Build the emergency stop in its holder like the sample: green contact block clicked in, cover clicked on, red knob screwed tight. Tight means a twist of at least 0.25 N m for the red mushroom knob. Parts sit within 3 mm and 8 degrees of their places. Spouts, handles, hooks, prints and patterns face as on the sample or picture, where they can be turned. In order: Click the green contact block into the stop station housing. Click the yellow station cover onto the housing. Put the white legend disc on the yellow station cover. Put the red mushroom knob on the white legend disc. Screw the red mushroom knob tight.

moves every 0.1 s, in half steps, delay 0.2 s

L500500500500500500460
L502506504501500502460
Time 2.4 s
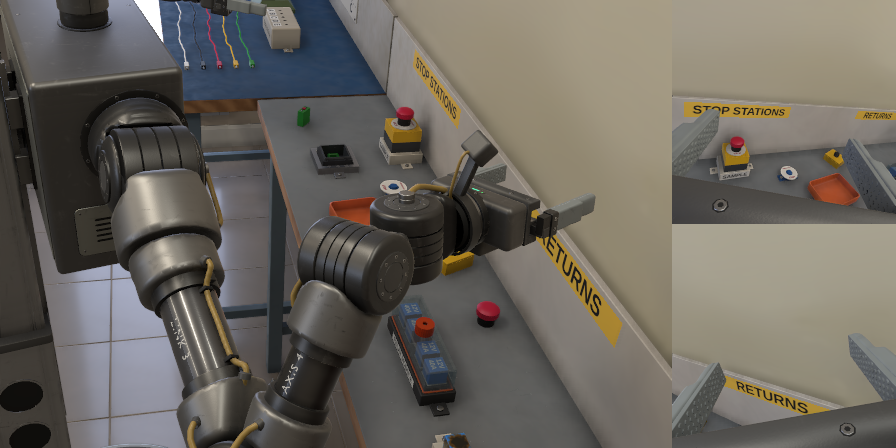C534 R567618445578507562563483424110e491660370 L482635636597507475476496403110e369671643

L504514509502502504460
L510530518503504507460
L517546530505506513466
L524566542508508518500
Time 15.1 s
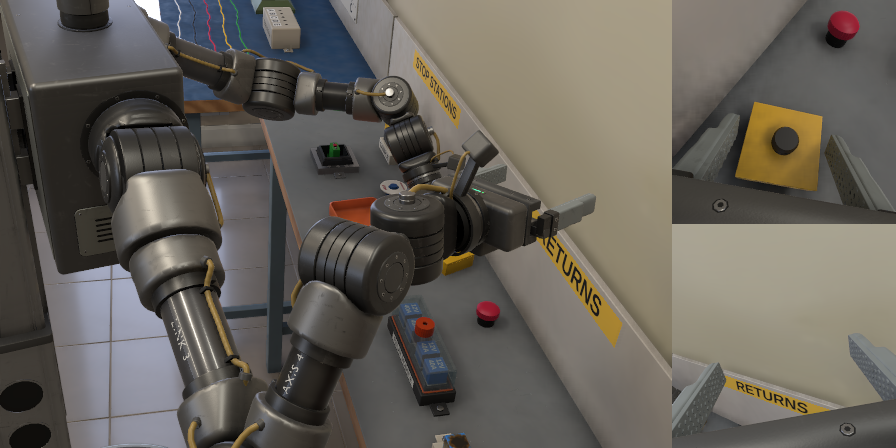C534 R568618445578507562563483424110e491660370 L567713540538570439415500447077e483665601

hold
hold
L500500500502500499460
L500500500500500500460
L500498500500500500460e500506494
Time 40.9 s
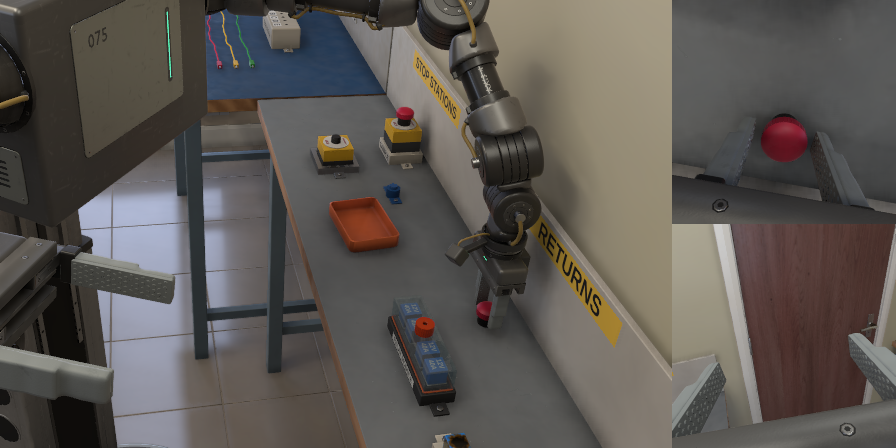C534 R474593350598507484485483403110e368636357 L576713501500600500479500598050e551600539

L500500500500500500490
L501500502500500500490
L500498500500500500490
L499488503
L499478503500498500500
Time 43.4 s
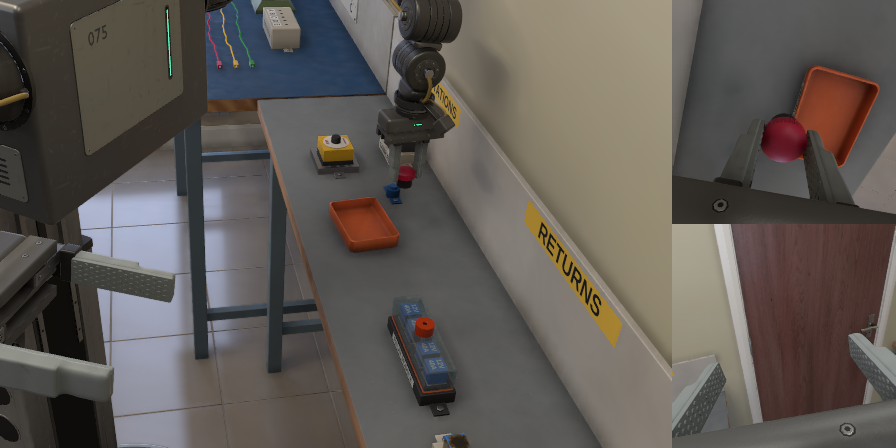C534 R474593350598507484485483403110e368636357 L544689569500600499408500462035e526592620

L449504606502428499500
L449506606500428500500
Re499500498 L449508606501430502500e382520554
L451510601501432502500e396496542
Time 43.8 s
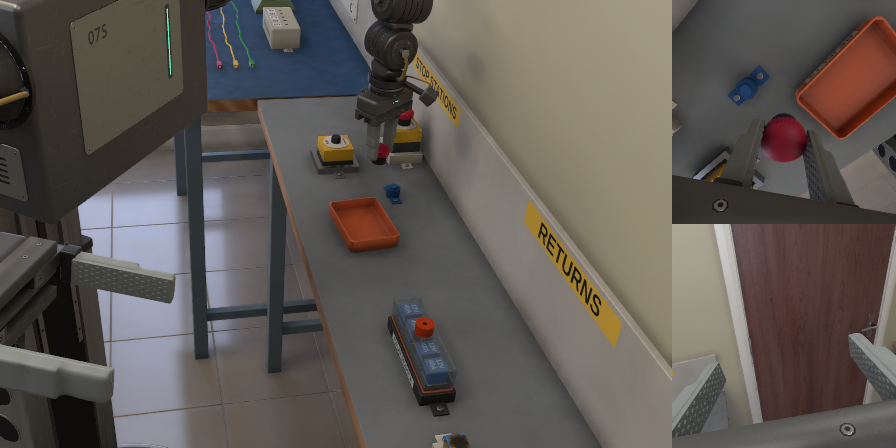C534 R474593350598507484485483403110e368636357 L534690590500600500437500423035e504599637

L456512592503438501500e415478530
L463512583502444499500e425474523
L467514570502454499500e438478518
L471514560502460499500
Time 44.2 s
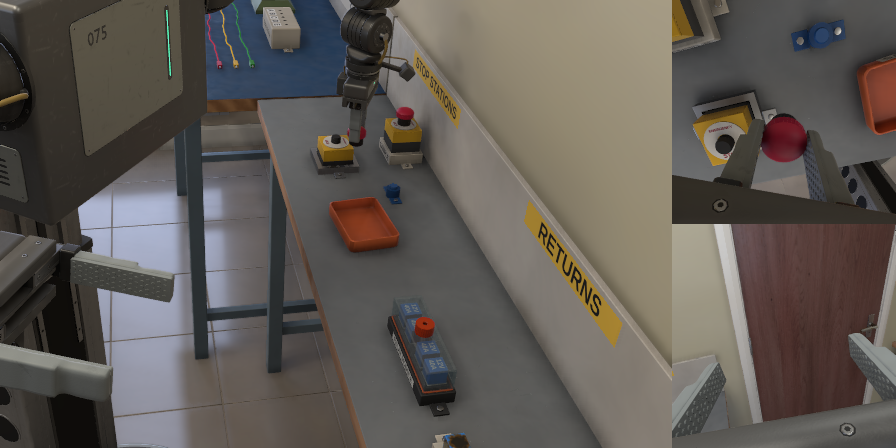C534 R474593350598507484485483403110e368636357 L524691610499600499479499402035e482600646

L478514546500468500500
L483512537500474500500
L490508524500484500500
L493506514500490500500
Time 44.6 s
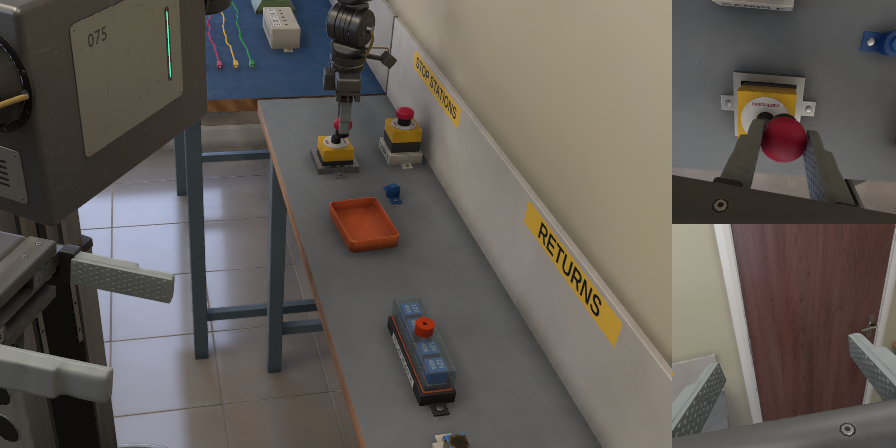C534 R474593350598507484485483403110e367636357 L518694622500600500508500400035e471597648

L496502506500494500500
hold
hold
hold
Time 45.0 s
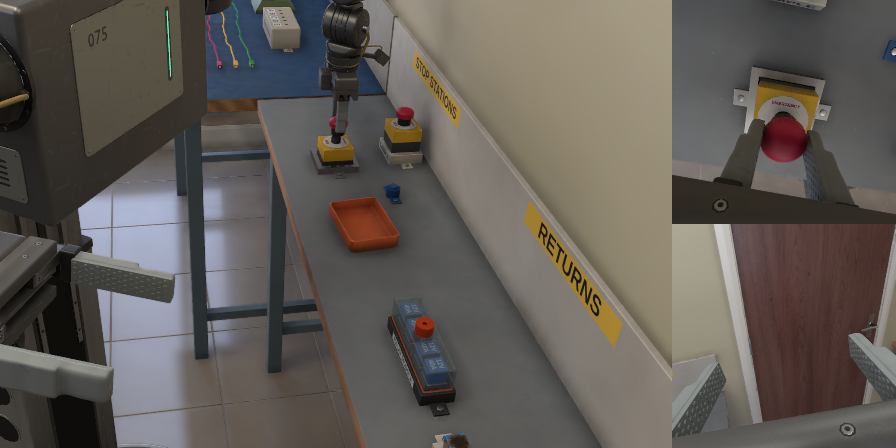C534 R474593350598507484485483403110e368636357 L516696625500600500516500401035e469597649

L500508500
L497516499
L496520500
L498516501500504500500
L500510500500526500500
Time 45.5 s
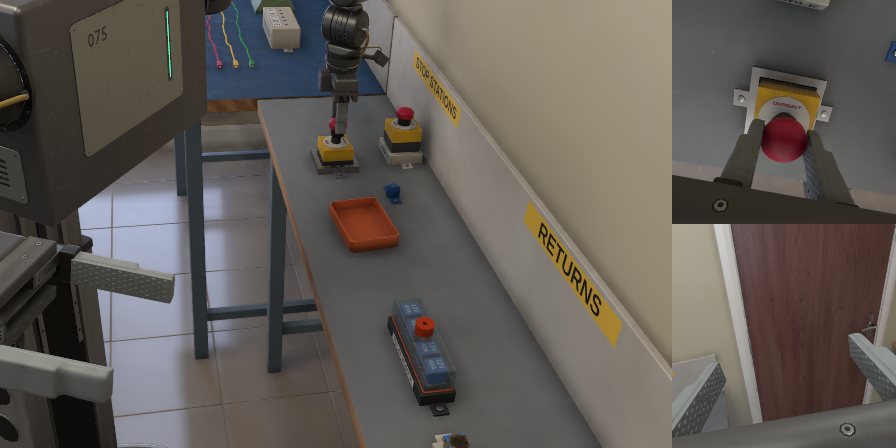C534 R474593350598507484485483403110e368636357 L516697626500600500517500401035e469597649

L500504500500552500500e501500502
L500502500500584500500
L500502500500606500500e503500501
L500502500500620500500
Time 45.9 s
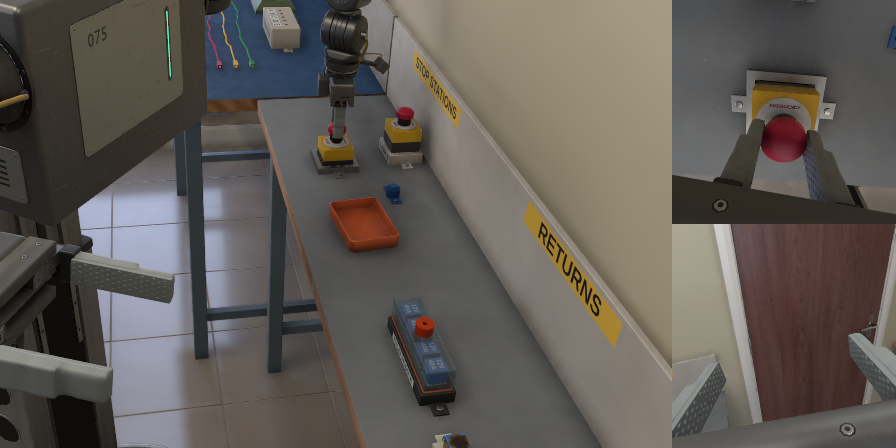C534 R474593350598507484485483403110e368636357 L516699626500600500500500400035e470597648

L500502500501624497500
L500502500501622497500e500494500
L500502500501622497500
L502502499500624500500
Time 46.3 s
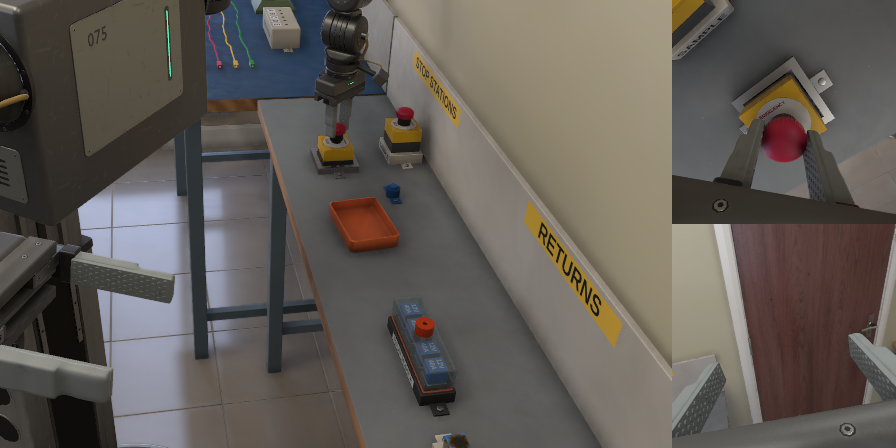C534 R474593350598507484485483403110e368636357 L516699626499600500431499427035e471596648

L503502501500620500500e508492499
L503502501500598500500
L502502499499570498500
L502502499499536498500
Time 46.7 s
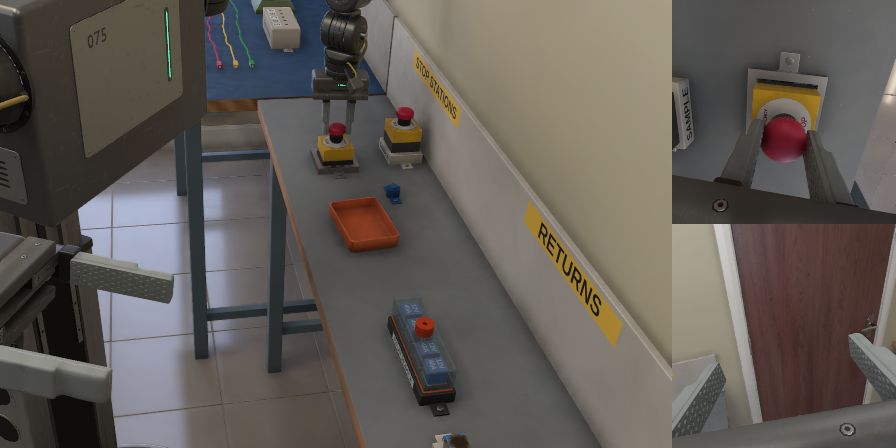C534 R474593350598507484485483403110e367636357 L516699626500600500400500491035e472594648

L502502499499514498500
hold
hold
L500500500500500500500
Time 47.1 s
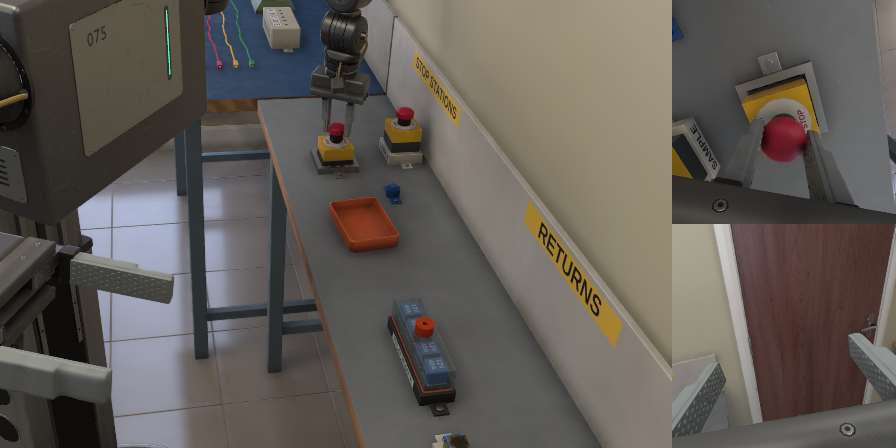C534 R474593350598507484485483403110e368636357 L516699626499600500406499533035e472594648

hold
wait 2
L502500499499474498512
L502502499499446498500
L502502499499414498500e492508501
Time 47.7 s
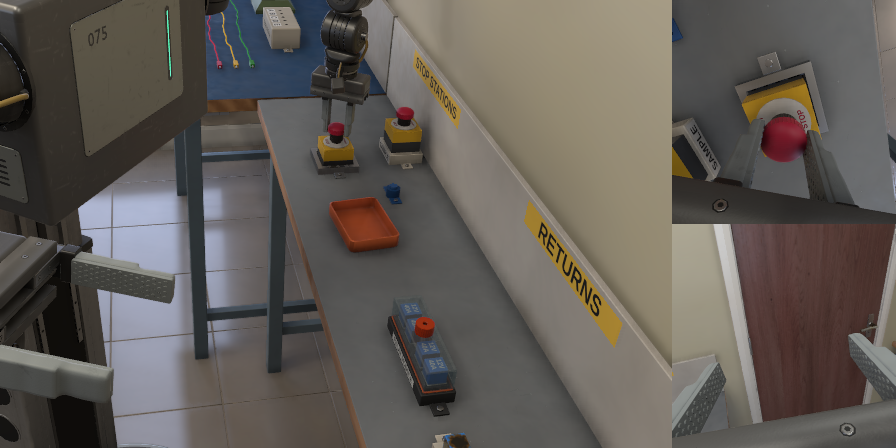C534 R474593350598507484485483403110e367636357 L516699626499600500406499533035e473594648

L502502499499392498500
L502502499499382498500
L500502500499376498500e496506502
L500500500500378500500
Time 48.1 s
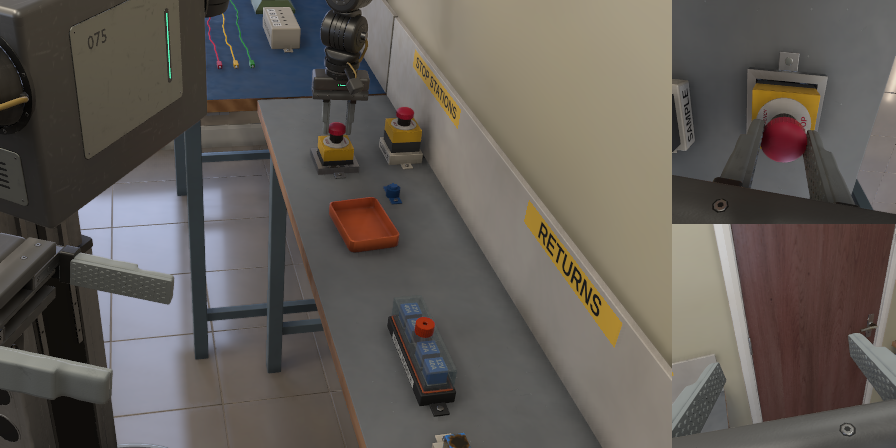C534 R474593350598507484485483403110e367636356 L516699626499600500401499483036e472595648

L500500500500378500500e494510500
L498502501500378500500
L500498500502382499500
L500498500500404500500e494506502
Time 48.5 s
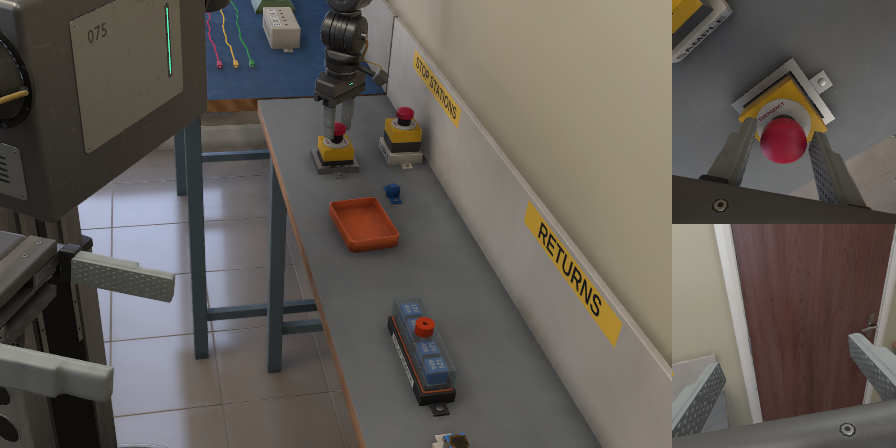C534 R474593350598507484485483403110e368636357 L516699625500600500438500421047e471596648

L500500500500436500460
L501500502500488500460
L500500500500538500460
L500500500500582500490e503498501
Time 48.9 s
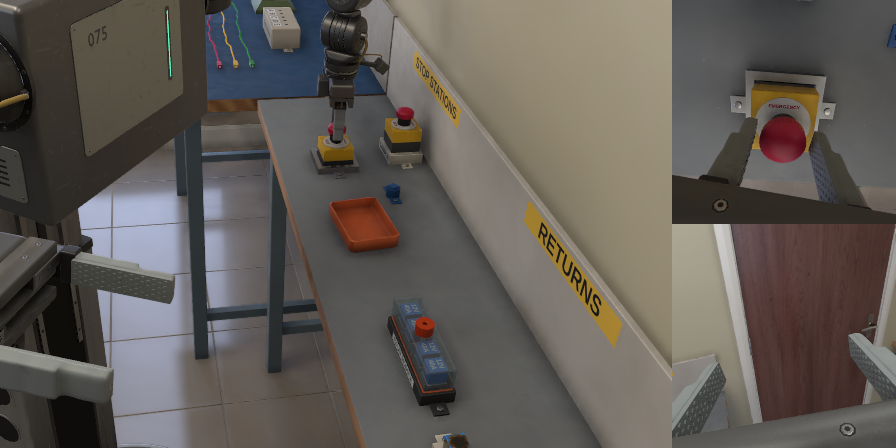C534 R474593350598507484485483403110e368636357 L516699625500600500505500400047e470597648

L500500500500608500490
L500500500500620500490
L500500500500622500500e506492500
L500500500500620500500
